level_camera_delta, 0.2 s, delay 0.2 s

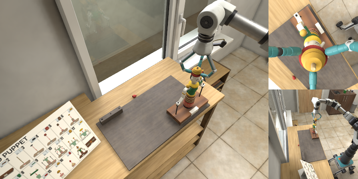R 256 646 622, 1 100 -2, -46 -1 -89, 49, tips 0 -31 170, 26 16 169, -27 15 169. Base. Camera 950, -5 76 65, 100 7 0

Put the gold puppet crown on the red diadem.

R500487501t500500500i500500500m499500502 B500500500
